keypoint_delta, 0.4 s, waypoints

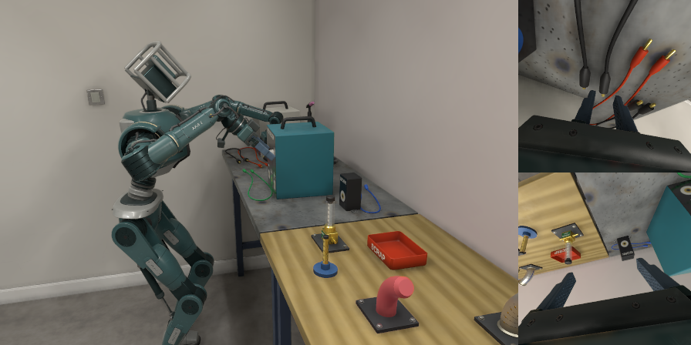R 17 334 1266, 71 70 9, -14 0 99, 110. L 27 540 2071, -23 89 40, -87 0 -48, 33. Base. Camera 1487, -1 30 95, 100 3 0

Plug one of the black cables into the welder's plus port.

R500500500 L511557503476482516471482525
